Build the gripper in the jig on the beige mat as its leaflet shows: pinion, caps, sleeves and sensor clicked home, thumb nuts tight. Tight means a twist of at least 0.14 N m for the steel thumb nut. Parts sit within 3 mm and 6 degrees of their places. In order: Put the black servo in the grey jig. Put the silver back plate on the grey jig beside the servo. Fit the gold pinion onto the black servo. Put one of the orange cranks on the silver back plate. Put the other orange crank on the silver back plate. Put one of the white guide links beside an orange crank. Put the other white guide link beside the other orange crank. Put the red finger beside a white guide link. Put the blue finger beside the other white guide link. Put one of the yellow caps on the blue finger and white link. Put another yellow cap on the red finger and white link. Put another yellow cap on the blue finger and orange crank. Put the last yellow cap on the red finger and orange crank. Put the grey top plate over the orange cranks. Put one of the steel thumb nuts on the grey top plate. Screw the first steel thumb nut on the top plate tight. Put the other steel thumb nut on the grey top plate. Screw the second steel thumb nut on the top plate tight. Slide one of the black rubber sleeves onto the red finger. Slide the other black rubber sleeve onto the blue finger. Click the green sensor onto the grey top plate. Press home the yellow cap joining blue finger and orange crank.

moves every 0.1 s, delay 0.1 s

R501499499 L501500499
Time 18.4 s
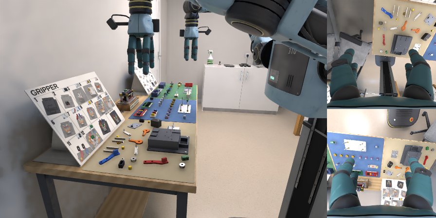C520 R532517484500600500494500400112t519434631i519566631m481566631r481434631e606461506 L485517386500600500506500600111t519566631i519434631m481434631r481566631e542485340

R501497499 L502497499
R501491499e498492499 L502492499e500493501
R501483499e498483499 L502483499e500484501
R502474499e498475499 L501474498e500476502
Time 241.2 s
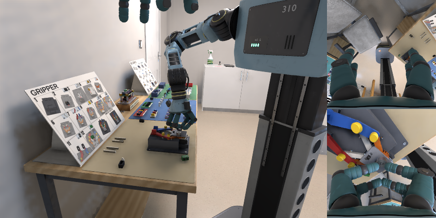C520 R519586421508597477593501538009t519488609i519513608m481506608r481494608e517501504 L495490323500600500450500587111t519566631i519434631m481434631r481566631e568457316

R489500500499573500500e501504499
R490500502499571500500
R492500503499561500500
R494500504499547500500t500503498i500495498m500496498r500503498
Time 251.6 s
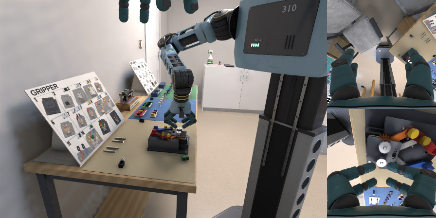C520 R516586432498598520400500491019t519482609i519518609m481517609r481483609e508504491 L495490323500600500450500587111t519566631i519434631m481434631r481566631e568457316

R491500493500427500500
R493500492501430500500t500505500i500495500m500495500r500505501e499491503
R495500492500440500500e500491503
R498500493500453500500t500505500i500495500m500495500r500505500
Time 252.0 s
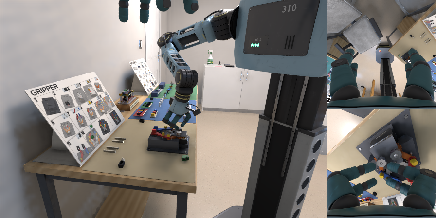C520 R512586430484598512442500419018t519483609i519517609m481516609r481484609e507502492 L495490323500600500450500587111t519566631i519434631m481434631r481566631e568457316

R500501495500471500500t500502499i500497498m500497498r500503498
Rt500505496i500491494m500492494r500508494
Rt500506495i500489492m500490493r500510493
R501500500500502500500t500507495
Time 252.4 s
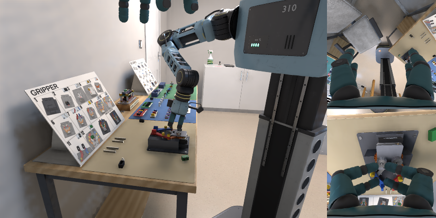C520 R511586428480598504481500402009t519488609i519513609m481509606r481491606e508500493 L495490323500600500450500587111t519566631i519434631m481434631r481566631e568457316

R501500502500512500500r500505497
R502500504500526501500t500507496i500490493m500497499r500503499
R504500507500544501500t500506496m500498499r500502499
R507500508500559500500i500491494m500498499
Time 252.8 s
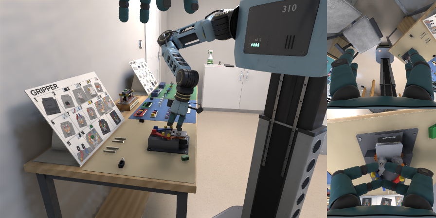C520 R512586428481598506470500405009t519488609i519513609m481506605r481494605e507501493 L495490323500600500450500587111t519566631i519434631m481434631r481566631e568457316

R510500508500569500500t500505497m500499499r500501499
R512500507500573500500i500492495
R513500505500574500500m500499500
R513500503500573500500r500501500e501503499
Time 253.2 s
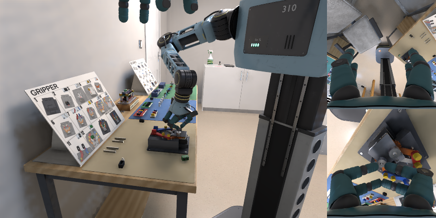C520 R514586431490598517413500450009t519488609i519513609m481506605r481494605e507504491 L495490323500600500450500587111t519566631i519434631m481434631r481566631e568457316

R514500500500573500500
R513500497501573500500
R512500495501574500500
R511500492500573500500t500504497i500493495m500499499r500501499
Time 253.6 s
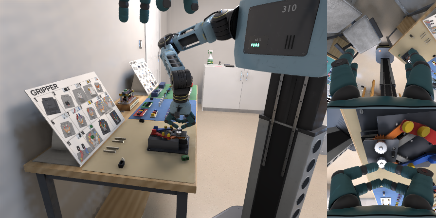C520 R519586431509598518410500543009t519488609i519513609m481507606r481493606e509505493 L495490323500600500450500587111t519566631i519434631m481434631r481566631e568457316

R509500491500573501500
R507500489500573501500i500493496
R505500488500574500500t500504498
R502500488500574500500
